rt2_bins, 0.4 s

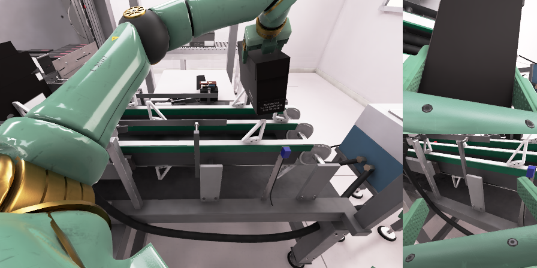R 389 -67 1079, 17 97 -19, 98 -16 8, 110. L 704 342 1180, 56 36 -74, 69 -70 19, 87. Camera 146 60 1340, 55 54 -63, 70 -71 0

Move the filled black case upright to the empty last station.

0 128 128 123 128 128 128 0 128 128 128 128 128 128 77
